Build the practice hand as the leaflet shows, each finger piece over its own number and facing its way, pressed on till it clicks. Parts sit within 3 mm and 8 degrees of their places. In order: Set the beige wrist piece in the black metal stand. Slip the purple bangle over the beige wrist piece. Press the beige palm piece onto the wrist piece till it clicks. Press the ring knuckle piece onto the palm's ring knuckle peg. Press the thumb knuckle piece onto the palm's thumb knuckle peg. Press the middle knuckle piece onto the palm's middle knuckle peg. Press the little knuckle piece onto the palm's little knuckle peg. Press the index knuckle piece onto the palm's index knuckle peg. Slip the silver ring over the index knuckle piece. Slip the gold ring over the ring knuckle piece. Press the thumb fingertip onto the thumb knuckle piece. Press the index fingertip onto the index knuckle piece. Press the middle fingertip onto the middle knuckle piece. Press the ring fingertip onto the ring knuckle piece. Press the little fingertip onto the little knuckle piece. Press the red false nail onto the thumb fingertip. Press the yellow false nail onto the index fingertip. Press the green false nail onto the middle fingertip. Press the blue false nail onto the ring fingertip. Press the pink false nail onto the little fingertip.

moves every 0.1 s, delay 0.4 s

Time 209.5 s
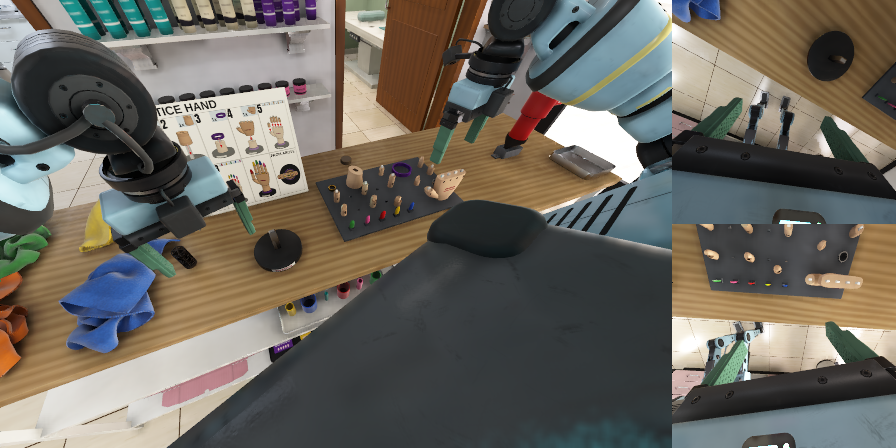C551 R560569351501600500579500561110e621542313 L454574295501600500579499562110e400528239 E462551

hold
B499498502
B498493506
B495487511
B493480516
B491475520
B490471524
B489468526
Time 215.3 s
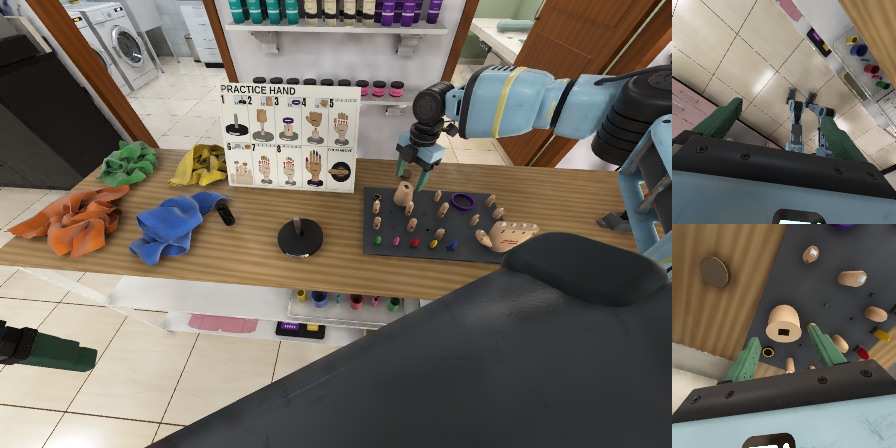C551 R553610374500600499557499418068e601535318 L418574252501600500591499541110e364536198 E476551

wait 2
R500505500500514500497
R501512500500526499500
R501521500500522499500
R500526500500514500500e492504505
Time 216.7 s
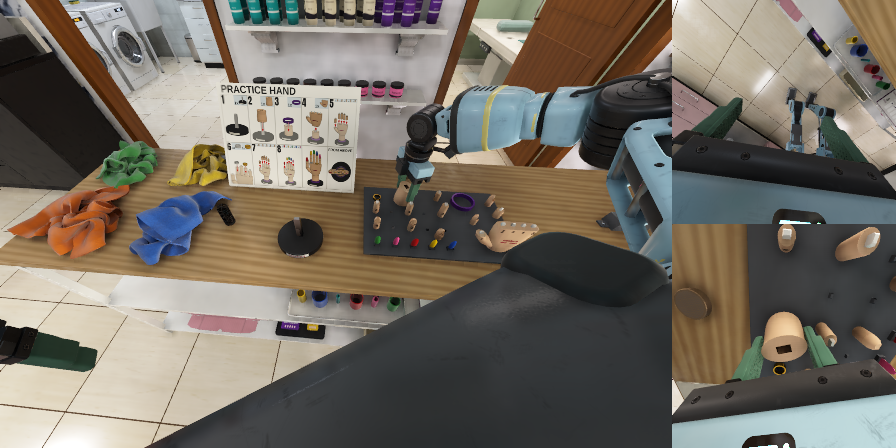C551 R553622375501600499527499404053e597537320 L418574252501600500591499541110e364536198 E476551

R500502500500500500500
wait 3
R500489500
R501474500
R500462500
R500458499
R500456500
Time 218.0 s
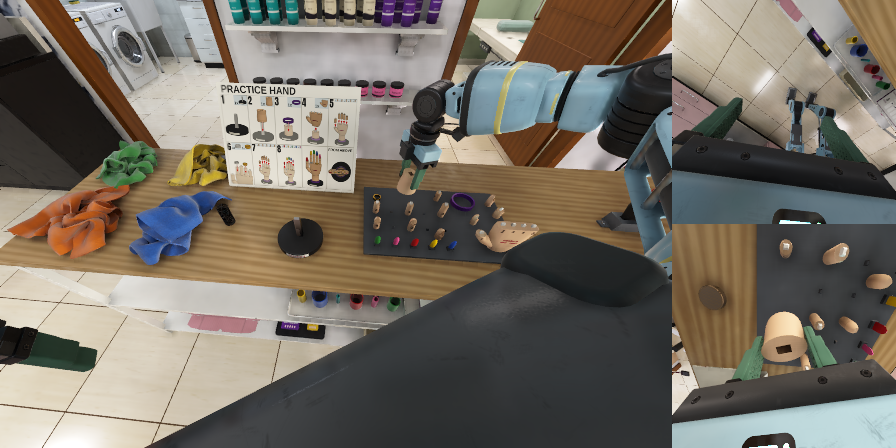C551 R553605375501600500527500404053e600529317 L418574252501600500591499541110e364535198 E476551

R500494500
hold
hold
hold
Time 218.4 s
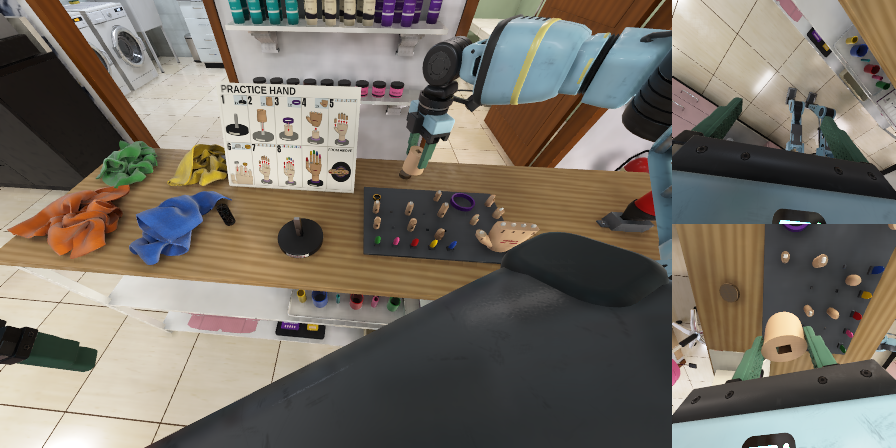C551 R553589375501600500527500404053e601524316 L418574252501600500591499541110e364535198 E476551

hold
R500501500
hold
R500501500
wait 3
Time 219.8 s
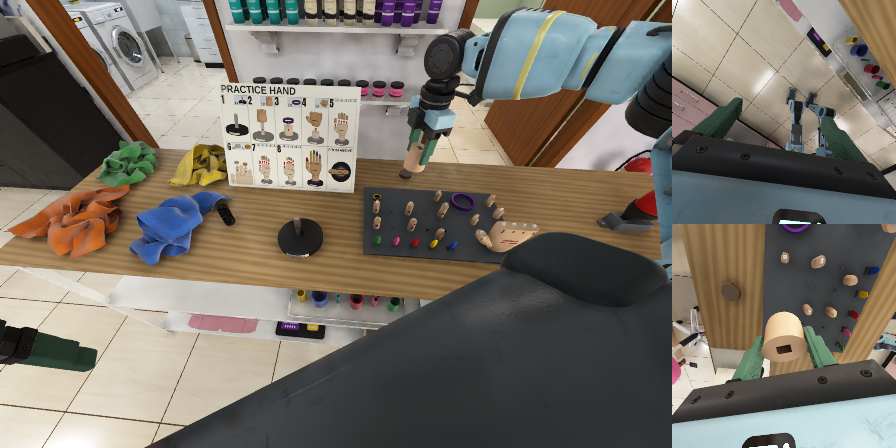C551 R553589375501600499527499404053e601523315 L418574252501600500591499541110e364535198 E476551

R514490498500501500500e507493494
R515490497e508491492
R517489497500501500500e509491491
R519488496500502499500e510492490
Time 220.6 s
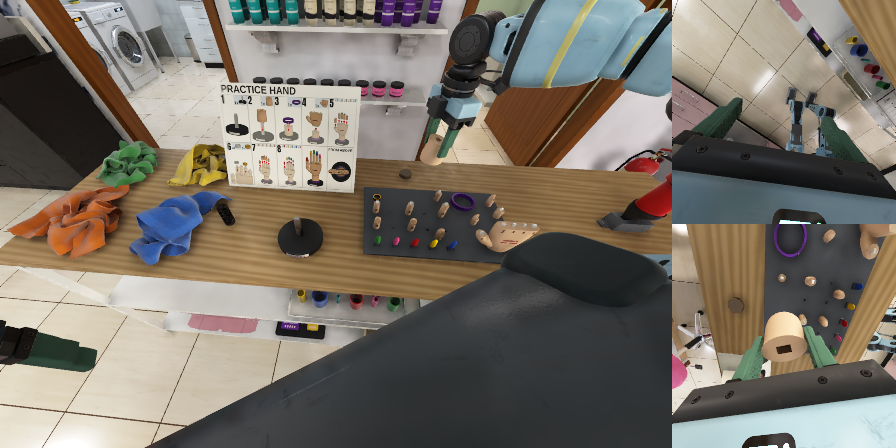C551 R564581373501600500524500403053e608519309 L418574252501600500591499541110e364535198 E476551

R523490491500502500500e514496486
R522492489500502500500e514496485
R522492488500502500500e514496484
R521494487e514500485
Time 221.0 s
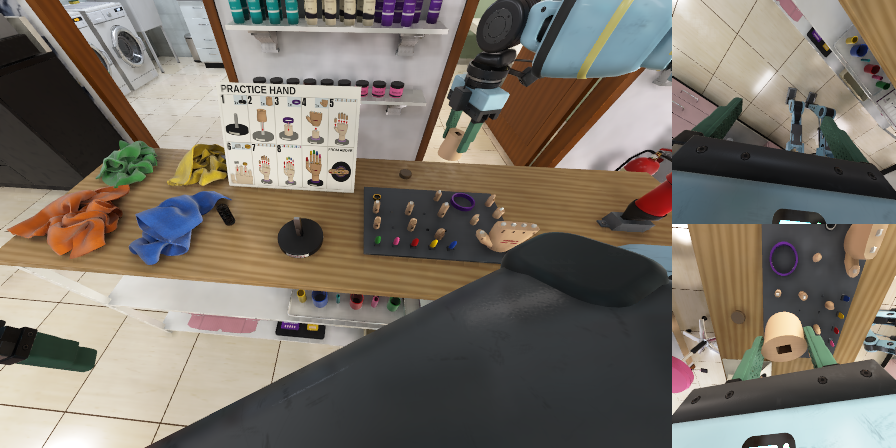C551 R573577370501600500521500402053e614517304 L418574252501600500591499541110e364536198 E476551

R520496487500502499500e514502485
R519498486e514503485
R517499485499501500500e514504485
R515501485e513505485
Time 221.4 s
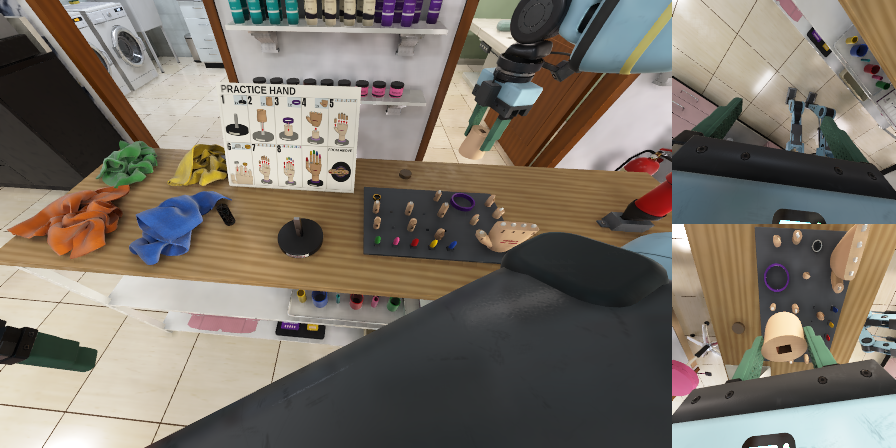C551 R583573365501600500518500402053e621516296 L418574252501600500591499541110e364536198 E476551

R513502486500501500500e512507486
R511504486e512509486
R508504486e511510488
R506505486500499500500e510510489
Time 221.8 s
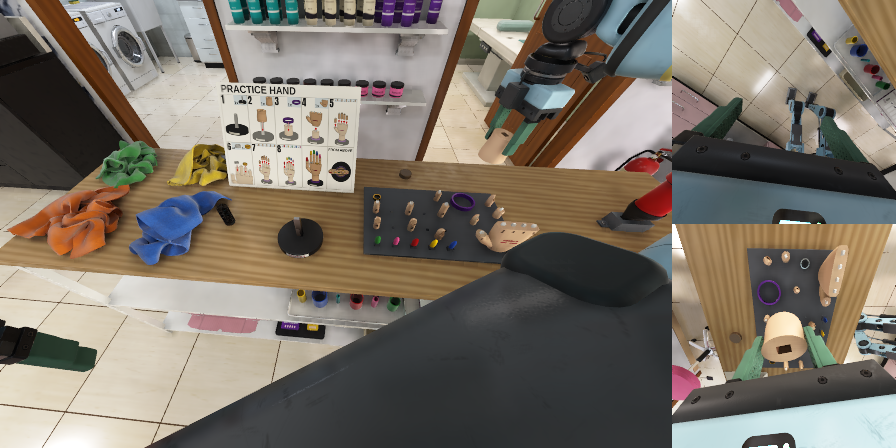C551 R591572359501600500516499401053e627518290 L418574252501600500591499541110e364536198 E476551

R504506487e508508490
R502507487499498500500e507507491
R500508487499497500500
R498509487500497500500
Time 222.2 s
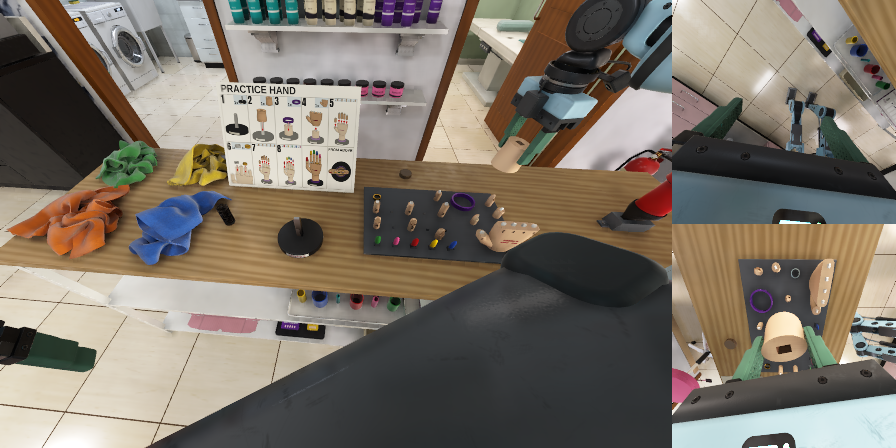C551 R596574353501600500516500401053e633522284 L418574252501600500591499541110e364535198 E476551

R494511485500496500500e505504491
R490511483500494500500e505508493
R486512484500493500500e504513497
R484510487500492500500e503518501
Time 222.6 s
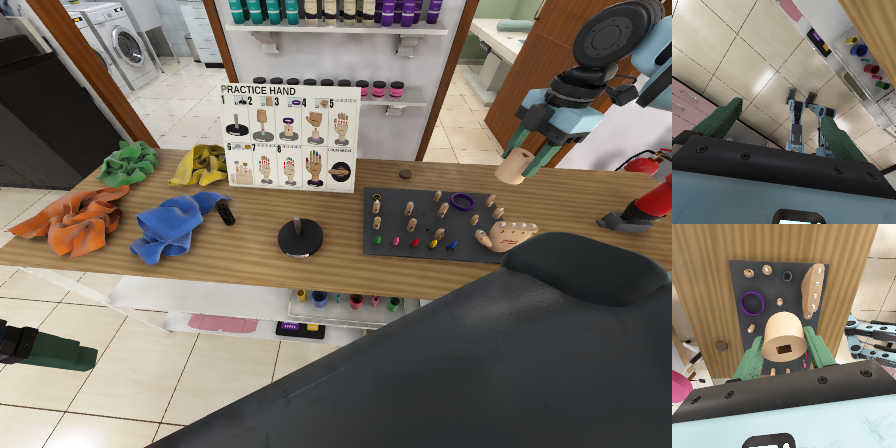C551 R596577347501600500520499402053e636525280 L418574252501600500591499541110e364536198 E476551

R483508488499492500500e501520505
R483506490500492500500e499518507
R483505491500492500500e499515506
R483504492500493500500e498514508
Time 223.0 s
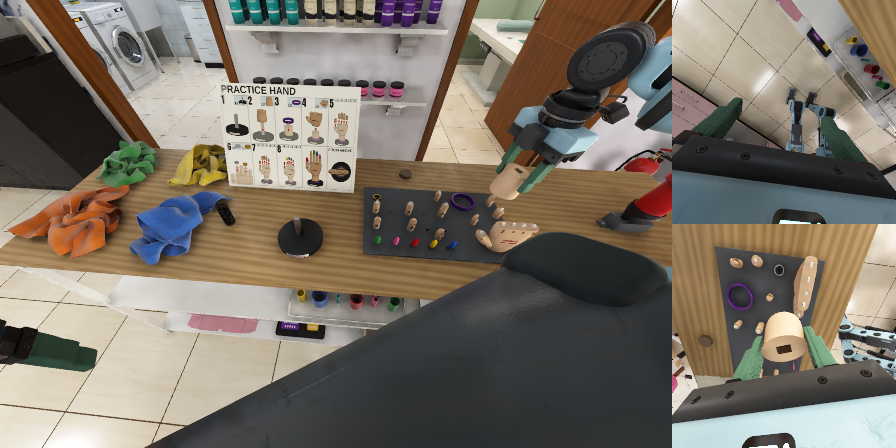C551 R592582340501600500529500404053e637530278 L418574252501600500591499541110e364536198 E476551

R483503492500493500500e497512508
R483501493500492500500e497510509
R484502493499492500500e496510508
R485500493500493500500
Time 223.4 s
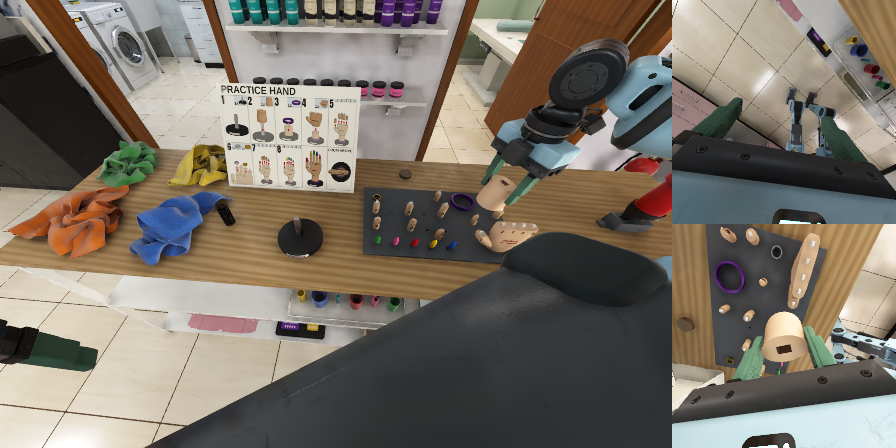C551 R584585336501600500540500408053e637538281 L418574252501600500591499541110e364535198 E476551

R486500494500493500500
R487499494500493501500
R487499495500494501500e497503507
R489498495500494500500
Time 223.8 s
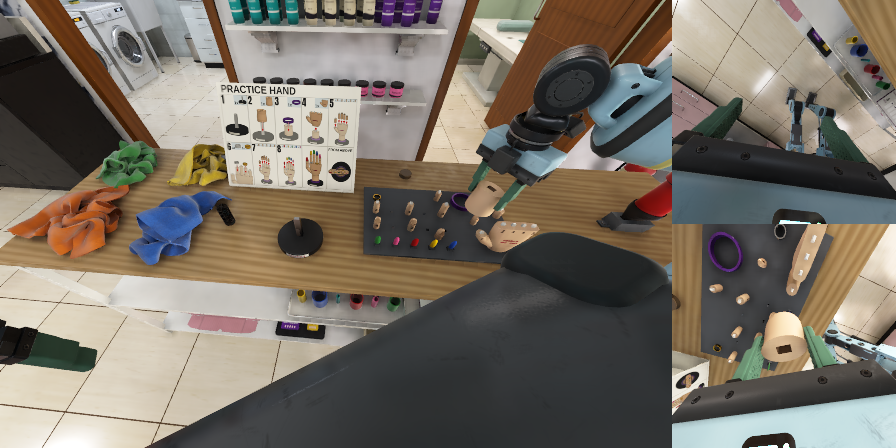C551 R577585333501600500549499413053e636541284 L418574252501600500591499541110e364535198 E476551

R490498496500494500500e497502507
R491499496500495500500e497501506
R492498496500496500500e498499505
R494499496500496500500e498498504
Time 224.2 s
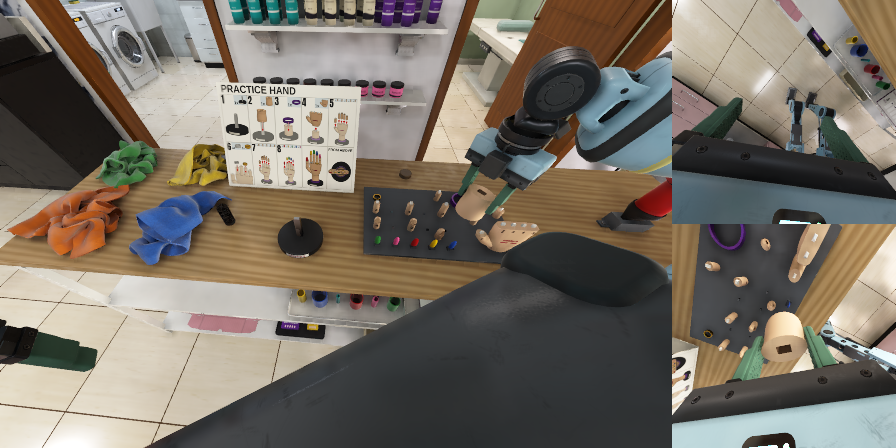C551 R570586330500600500559500419053e633544288 L418574252501600500591499541110e364536198 E476551

R495499497500497500500e499498504
R496499498500498500500
R497499499500498500500
R498499499
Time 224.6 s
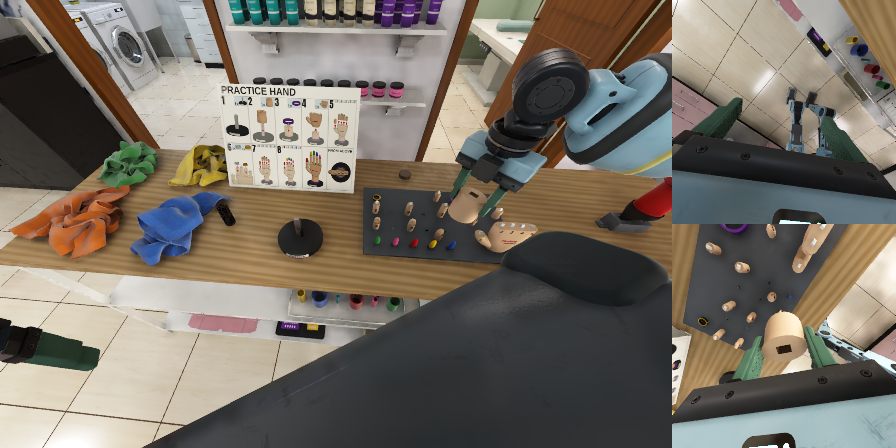C551 R567585328500600500565500424053e632544290 L418575252501600500591499541110e364536198 E476551

R499499499500499500500
hold
R500500500
hold
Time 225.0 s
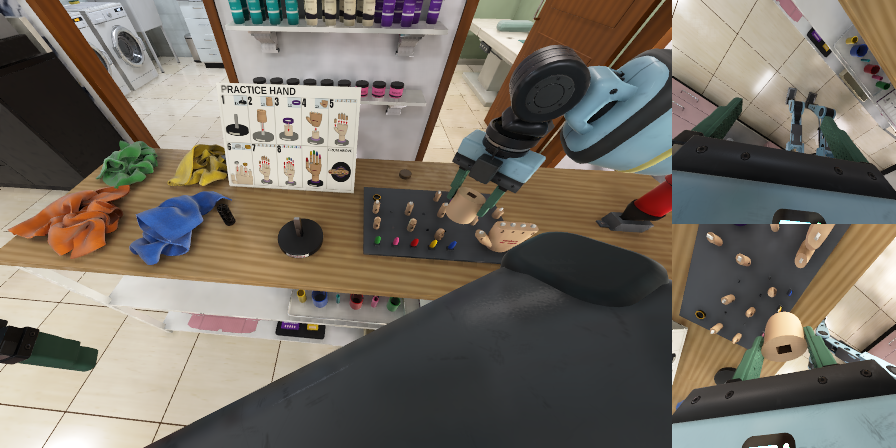C551 R565584327500600500568500426053e631544291 L418574252501600500591499541110e364536198 E476551

hold
R480502503500495500500
R460505506500490500500e473510535
R449507507500488500500e464511541
R446506507500487500500e459511540
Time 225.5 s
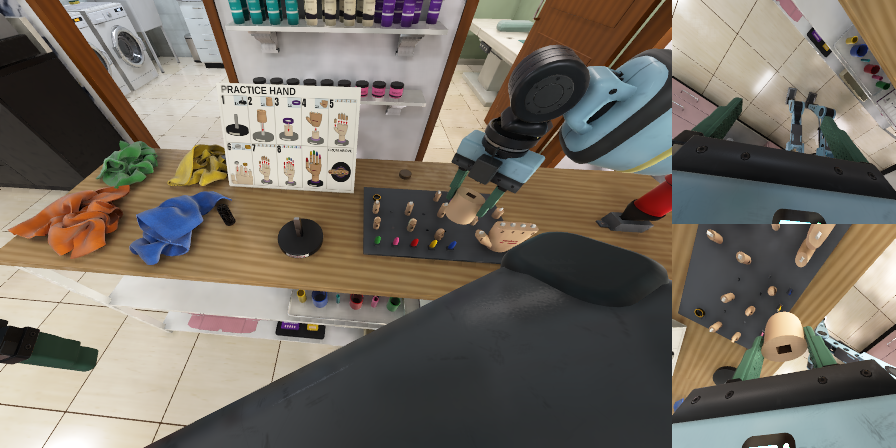C551 R565584327500600500568500427053e631544291 L418574252501600500591499541110e364536198 E476551

R447506507500487500500
R447507507500487500500
R446507507501487500500
R446506507501487500500
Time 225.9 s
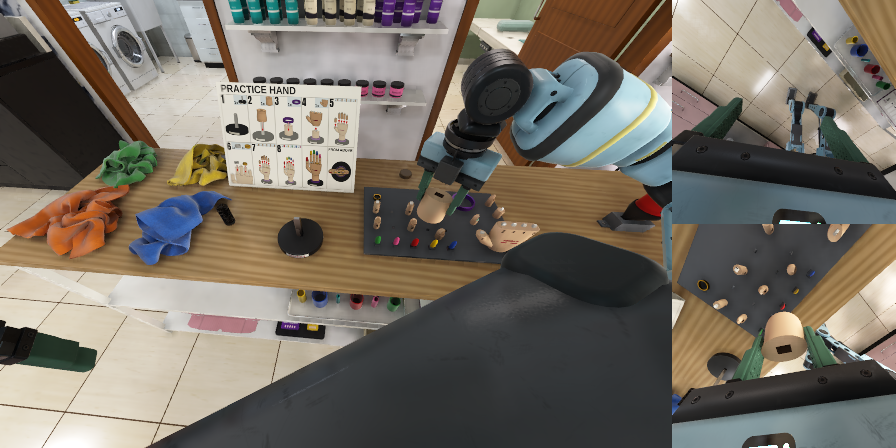C551 R545587330500600500580500440053e616548307 L418574252501600500591499541110e365535198 E476551

R446506506500486501500e452498520
R446506507500486501500e452490517
R447506508501487500500e451494513
R447507507501487500500e449500509
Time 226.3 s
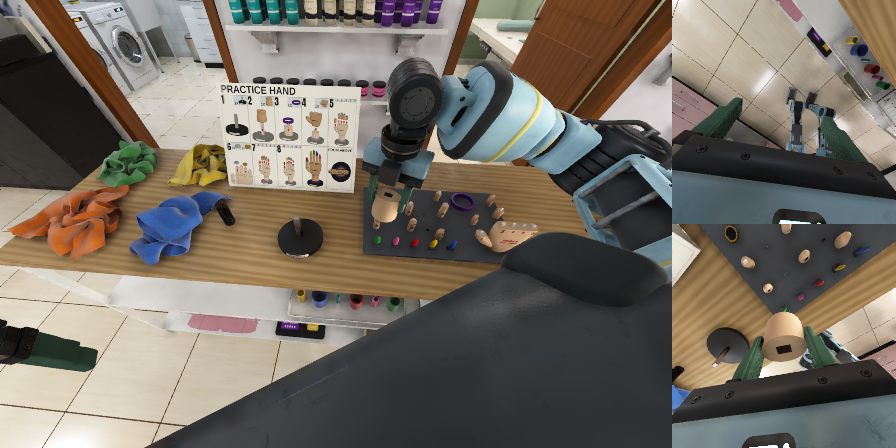C551 R521590333501600500590499457053e594553321 L418574252501600500591499541110e364535198 E476551

R446506507500487501500e450502505
R448507507500487501500e450501502
R456509506501489501500e457499500
R466511505501492501500e468502498
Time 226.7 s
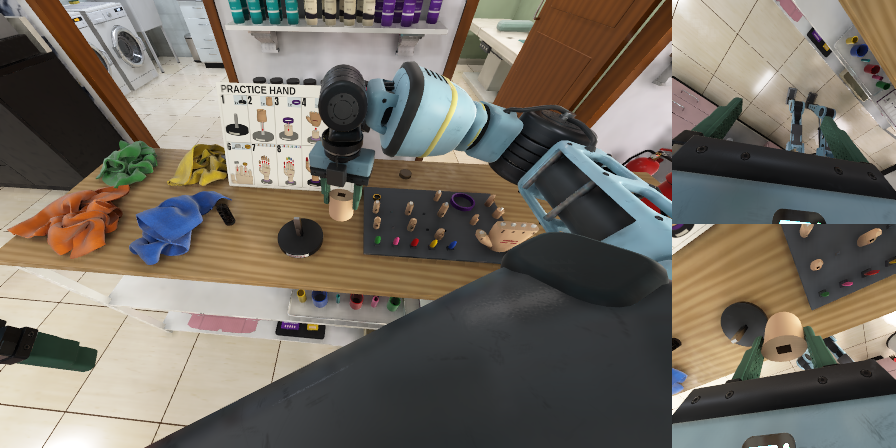C551 R497593336501600500597499477053e571551327 L418574252501600500591499541110e364536198 E476551

R482507503500496501500
R495502501
hold
hold
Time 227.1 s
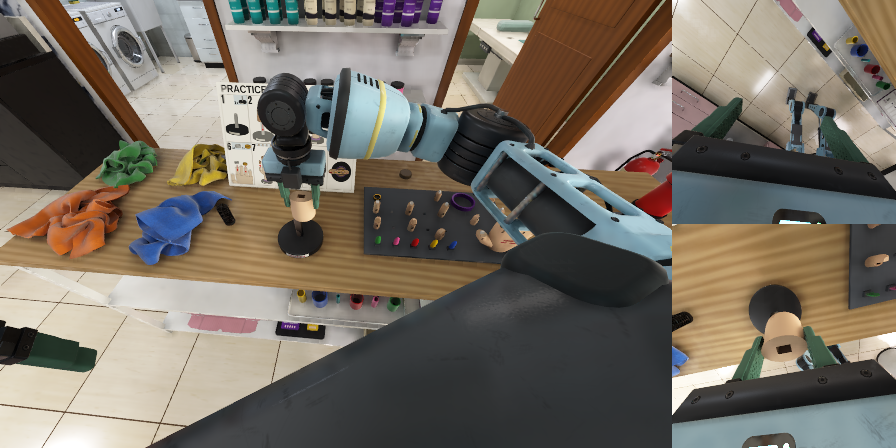C551 R477597338501600500600499493053e553551327 L418574252501600500591499541110e365535198 E476551

R500507500500499500500
R500514499
R500519499
R500523500
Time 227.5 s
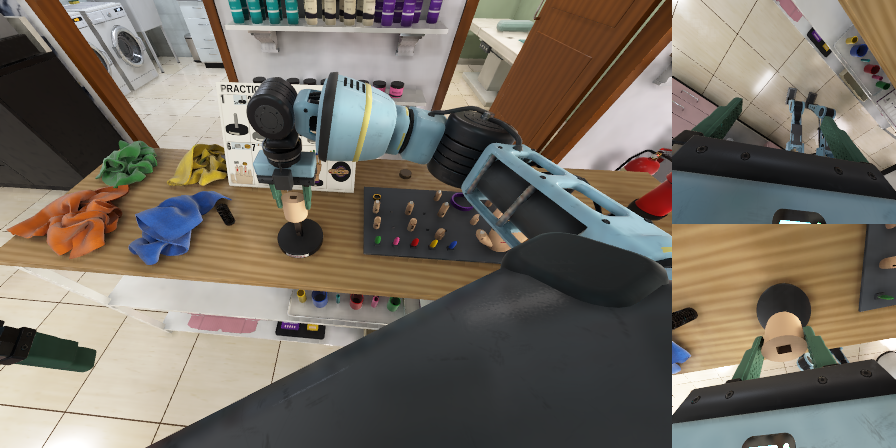C551 R476598338500600500600500494053e551551326 L418574252501600500591499541110e364535198 E476551

R500528500
R500529500
R500525500
R501520500
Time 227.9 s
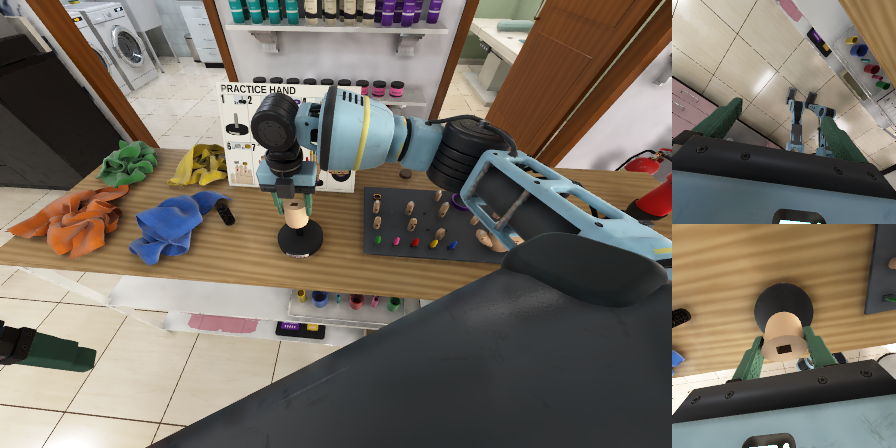C551 R476606338500600500600500495053e551556326 L418574252501600500591499541110e364535198 E476551

R501514500
R501509500
R501504500
hold
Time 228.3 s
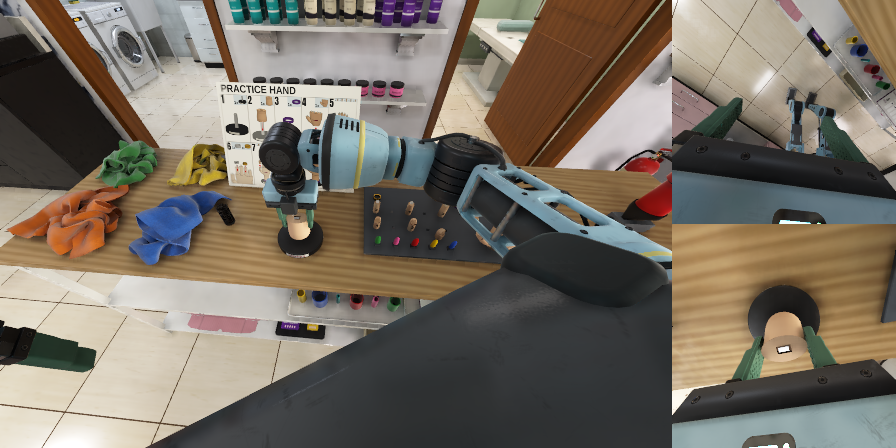C551 R476617338500600500600500495053e552562325 L418574252501600500591499541110e364535198 E476551

hold
R501502500500500500510
R501502500500500500509
R500501500
hold
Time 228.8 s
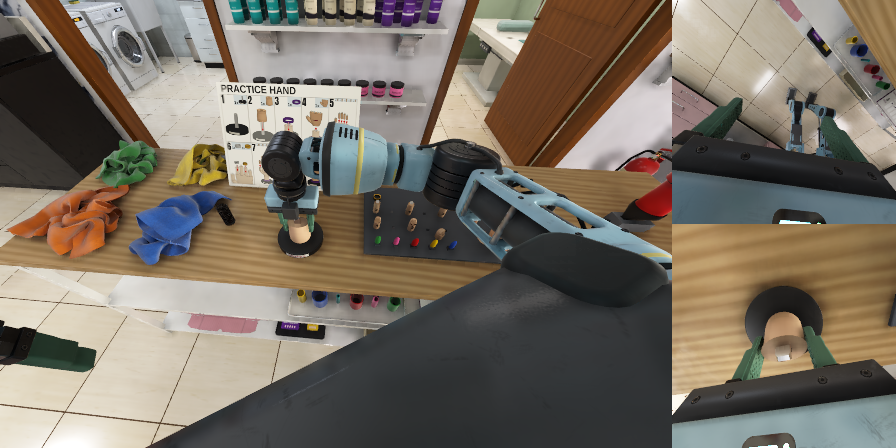C551 R476619338500600500600500495053e552563325 L418574252501600500591499541110e365535198 E476551

R500490500e500490502
R500475500e500484503
R505464502500498500500
R514461503500495500500
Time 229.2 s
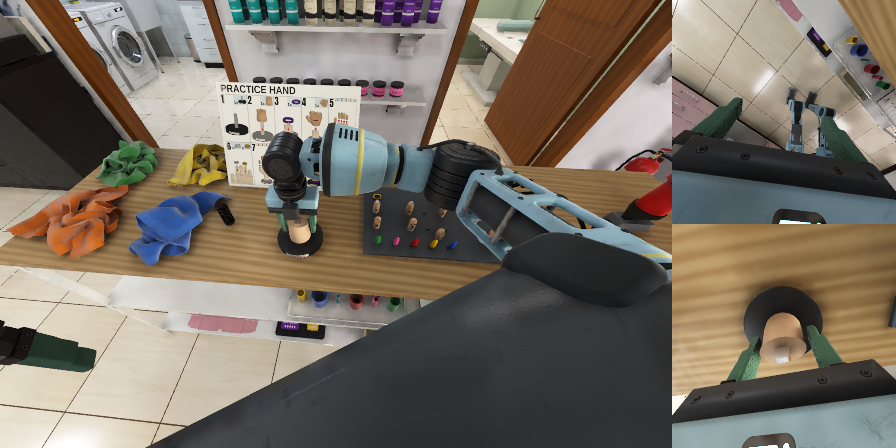C551 R476619338500600500600500495062e552563324 L418574252501600500591499541110e364535198 E476551

R527469507500490500500
R541487511500485500500
R549501513500482500504
R551505514500482500500e547498497
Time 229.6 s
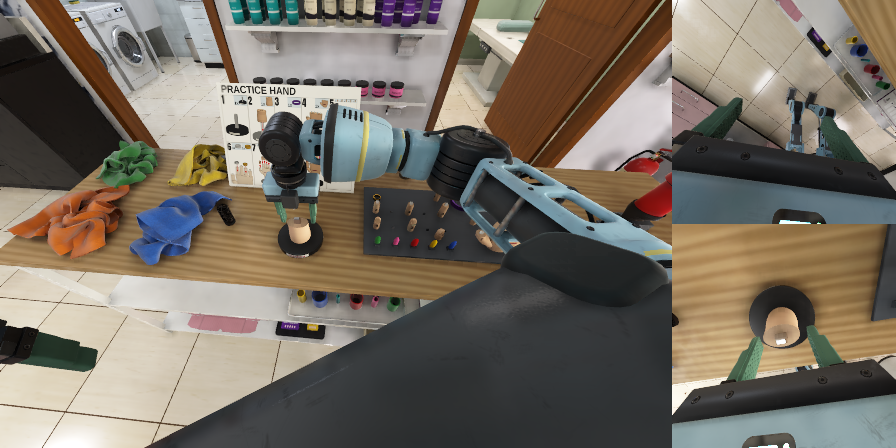C551 R479606339500600500600500498062e555556326 L418574252501600500591499541110e365536198 E476551

R550505514499482499506e545496494
R549505513499482500500e543498491
R550506513500482500503e542499489
R550506513500482500500e540499487
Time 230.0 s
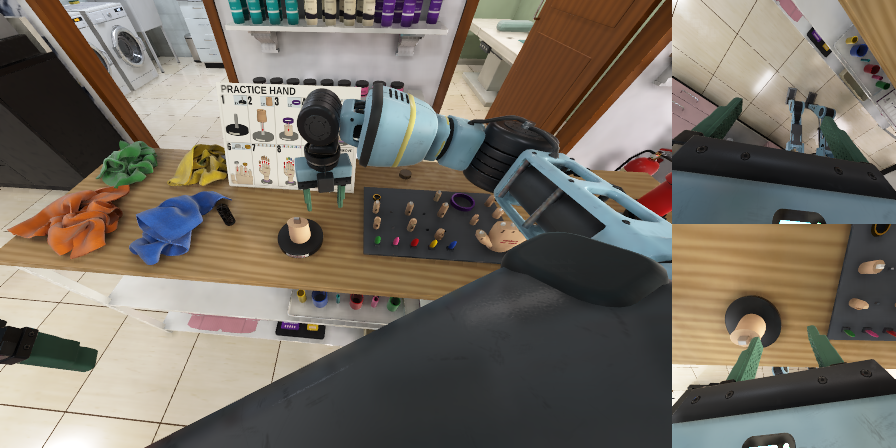C551 R499603344500600500597500524066e573554326 L418574252501600500591499541110e364535198 E476551

R550505513500482500503e538498485
R550505514500482500500e535497484
R550506513500482499503e533497483
R549505514500482499500e530496483
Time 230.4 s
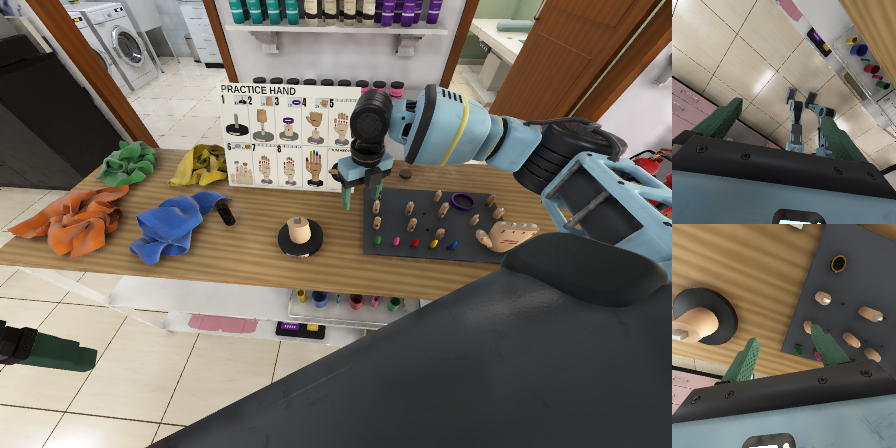C551 R521606350499600500587501550072e592553321 L418574252501600500591499541110e364535198 E476551

R550505514500482500503
R550505514500482500500
R550505513500481500500
R550506513500481500500
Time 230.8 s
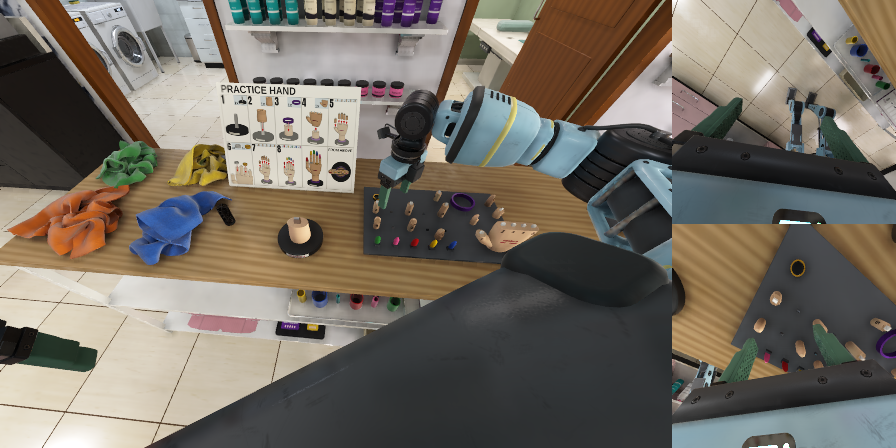C551 R543608356500600499570500572078e607552314 L418574252501600500591499541110e364535198 E476551

R550506514501482500500
R550506513501482499500
R550505513500482499500
R549505514500482500500
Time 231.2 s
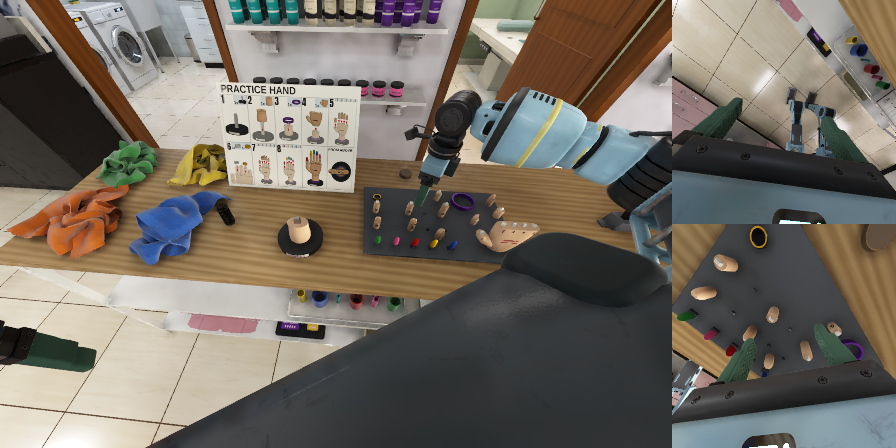C551 R563610361500600499550501587081e616551308 L418574252501600500591499541110e364535198 E476551

R544508512501484500500e507496493
R534512509501487500500
R521511506501492499500
R508507502500497499500
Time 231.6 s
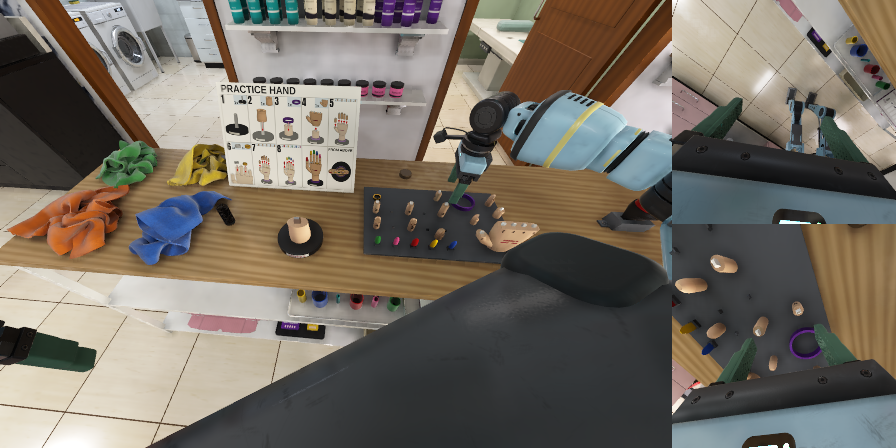C551 R588613368500600499521501598081e623550301 L418574252501600500591499541110e364535198 E476551

R501501501
hold
hold
hold
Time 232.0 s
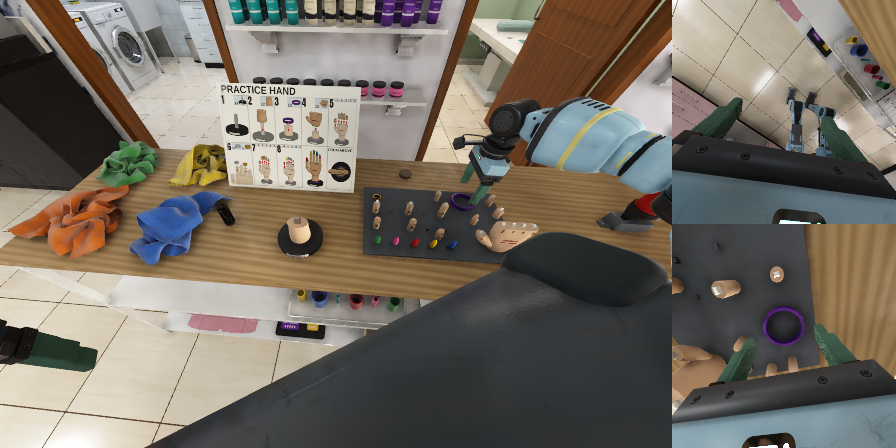C551 R598617371501600499508501600081e624550300 L418574252501600500591499541110e364536198 E476551

R500508499
R500517499
R500522499
R500521500
R500515500
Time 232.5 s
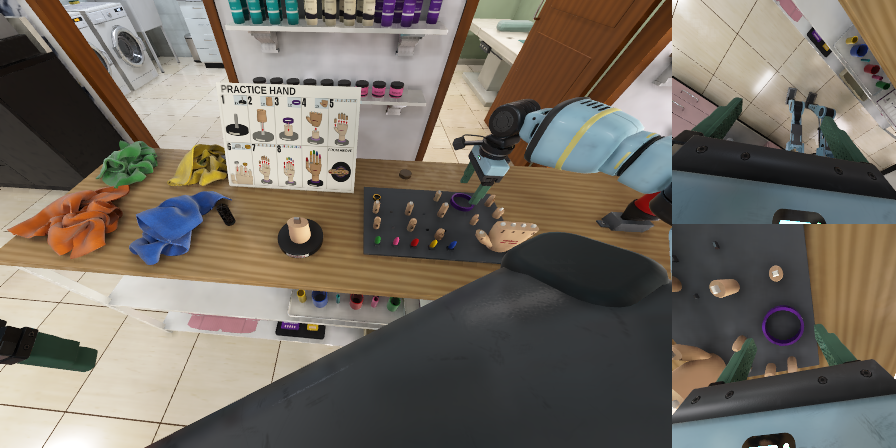C551 R598617371501600500508500600081e624550300 L418574252501600500591499541110e364536198 E476551

R500508500
R500504500
hold
hold
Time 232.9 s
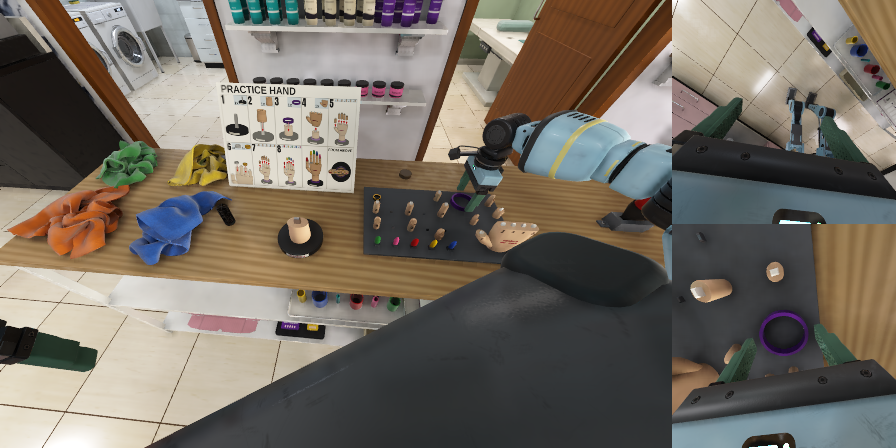C551 R598626370501600499508501600081e623553301 L418574252501600500591499541110e364536198 E476551

R500500500500500500460
R500500500500500500460
R500500500500500500460
R500500500500500500460
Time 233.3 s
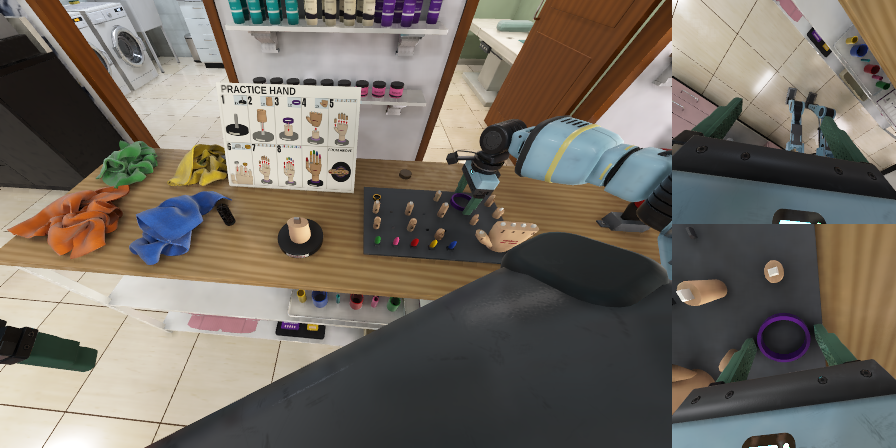C551 R598628371501600499508501600081e623553301 L418574252501600500591499541110e364536198 E476551

R500500500500500500490
R500500500500500500490
R500500500500500500490
hold
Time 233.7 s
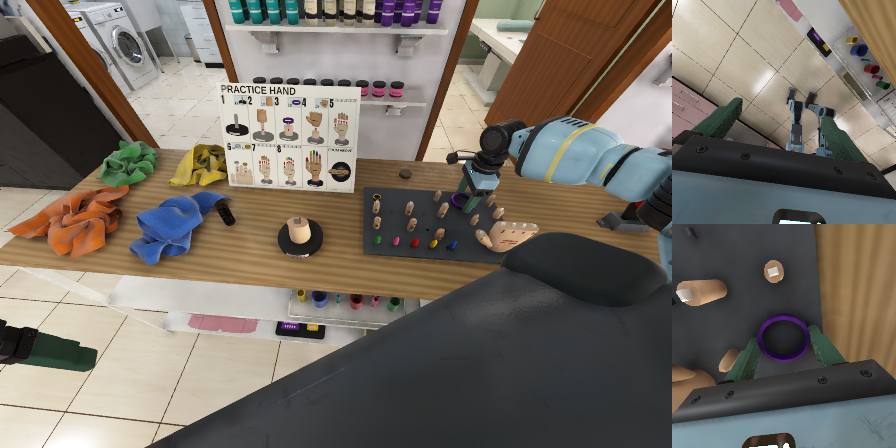C551 R598628371501600499508501600066e623553301 L418574252501600500591499541110e364536198 E476551

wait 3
R500484500
R498468499
R487463496
R475467493
R463478490
R454490488e492498509
R451496487500499500500
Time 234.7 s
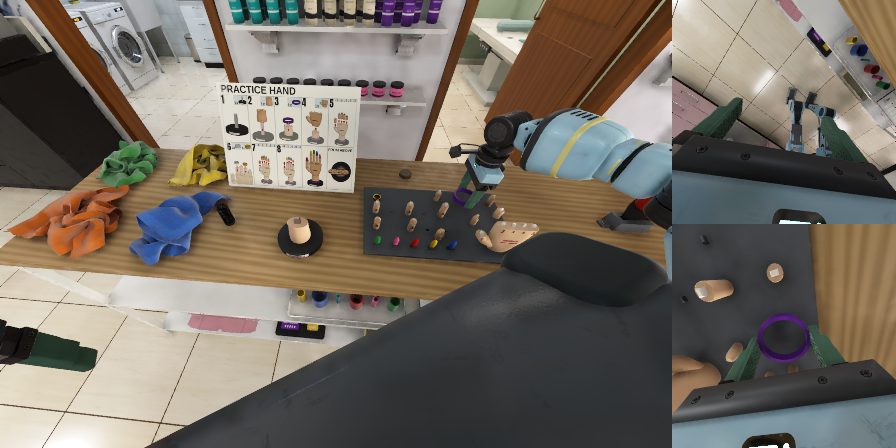C551 R597619370501600500508500600066e624550300 L418574252501600500591499541110e364536198 E476551

R450496487
R451496487
R451496487
R451497487499499500500
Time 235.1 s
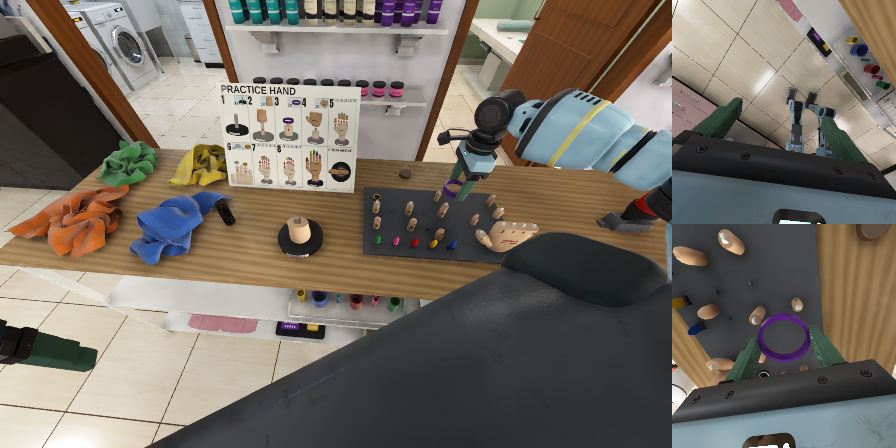C551 R580611366501600500508500600066e621549303 L418574252501600500591499541110e364536198 E476551

R451497487e477501518
R451496487
R451495487
R451496487
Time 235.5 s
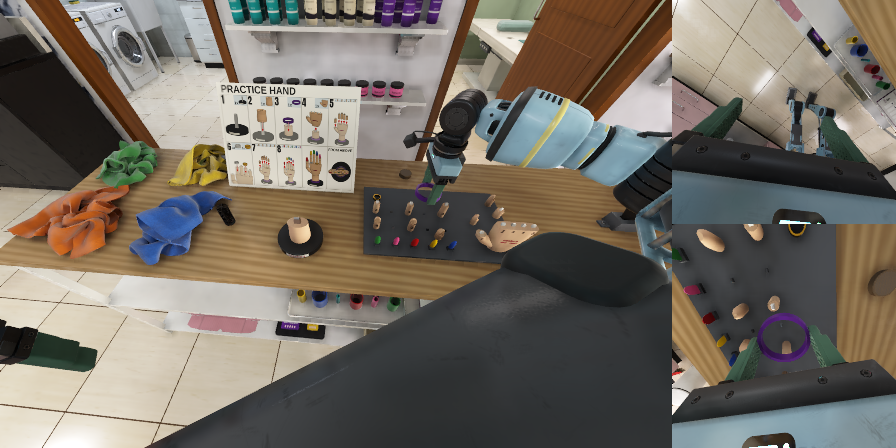C551 R558609360501600500507500600066e613552310 L418574252501600500591499541110e364535198 E476551

R452496487500499501500
R451496487
R451496487e462499515
R451496487
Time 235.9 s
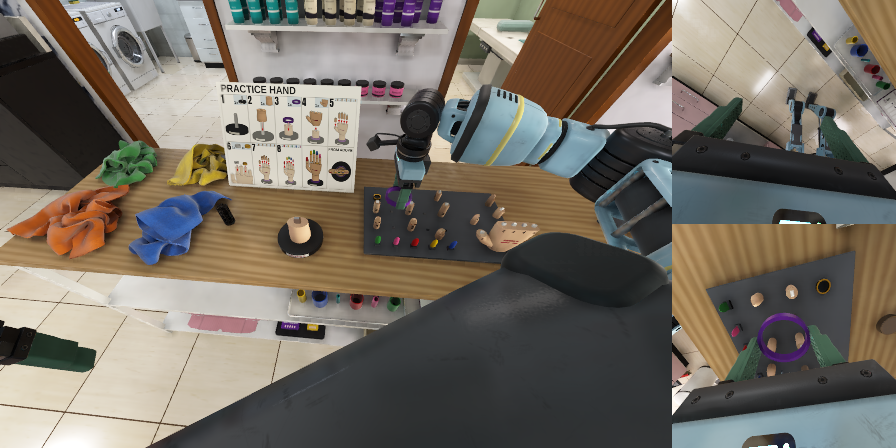C551 R536607354501600500507500600066e601552318 L418574252501600500591499541110e364535198 E476551

R451496488
R451496487500499500500
R452496487
R452496487
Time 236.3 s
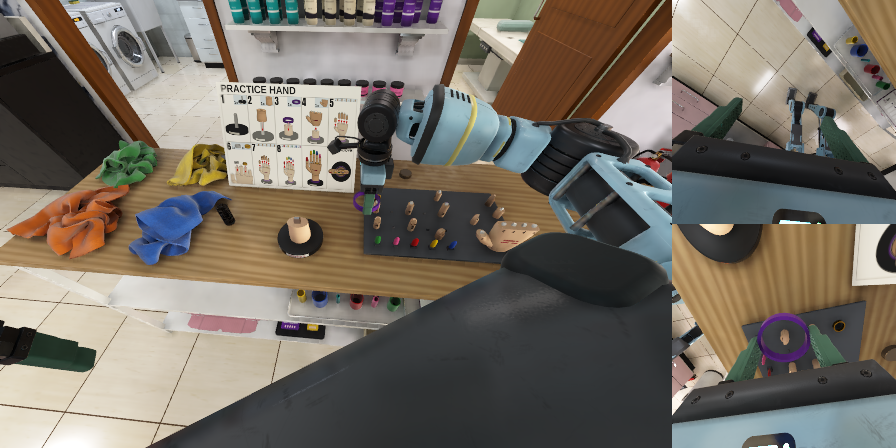C551 R514605348500600500506500600066e584553324 L418574252501600500591499541110e364535198 E476551

R452497488e456496501
R459500489
R470504492
R485505496
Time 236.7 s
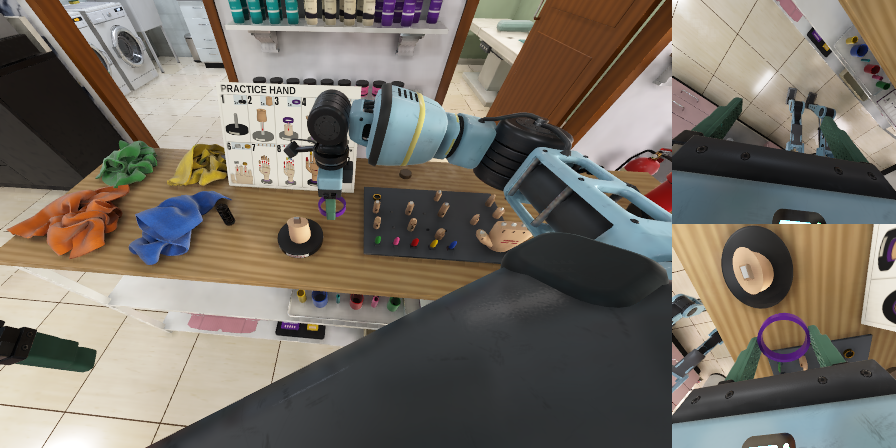C551 R492603342501600499505501600066e564554327 L418574252501600500591499541110e364535198 E476551

R495501499
R500500500
hold
R500501500
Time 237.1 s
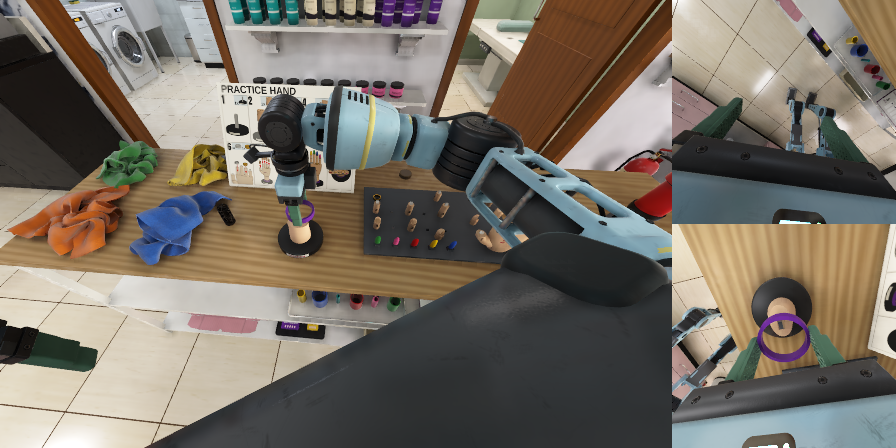C551 R476604338501600499505501600066e552554326 L418574252501600500591499541110e365536198 E476551

R500506500
R500513500
R500519500
R500523500
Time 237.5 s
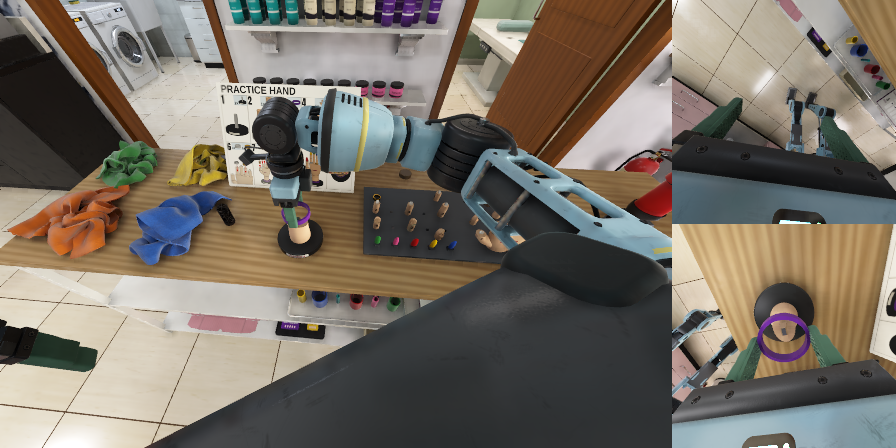C551 R476605338500600500505500600066e552554326 L418574252501600500591499541110e364536198 E476551

R500527500
R500528500
R500525500
R500520500
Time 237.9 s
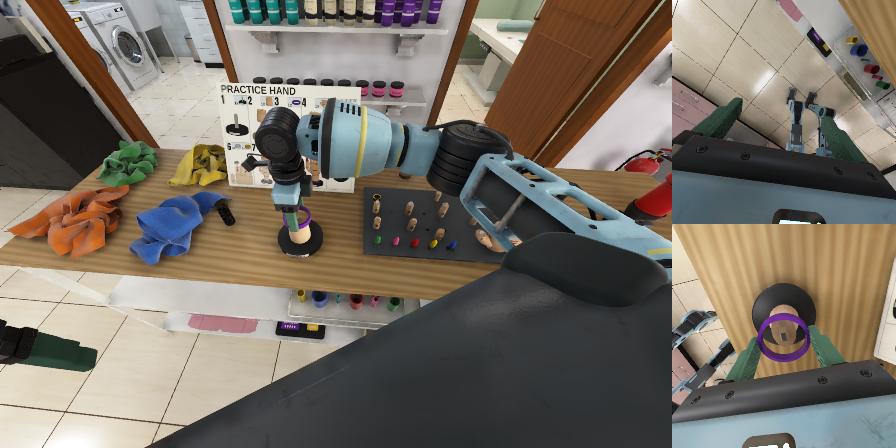C551 R476610338500600499505501600066e551556326 L418574252501600500591499541110e364536198 E476551

R500514500e499503499
R500509500
R500504500501500500500
hold
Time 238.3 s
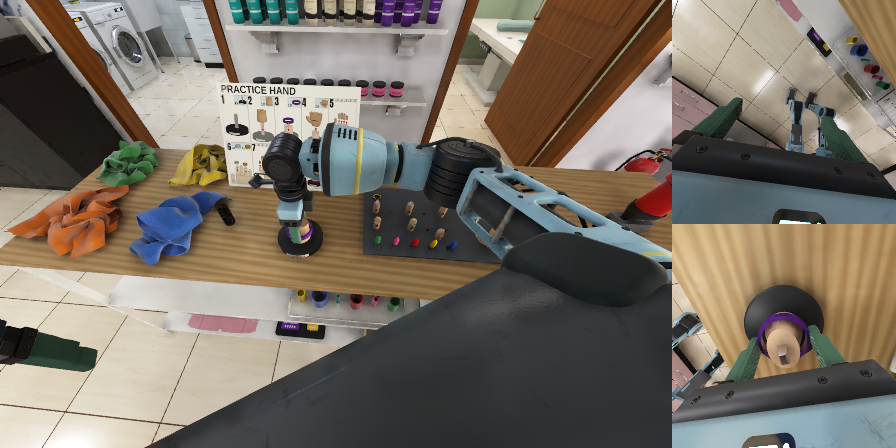C551 R476622338500600499505501600066e551563324 L418574252501600500591499541110e364536198 E476551

hold
R500501500500500500510
R500501500500500500508
hold
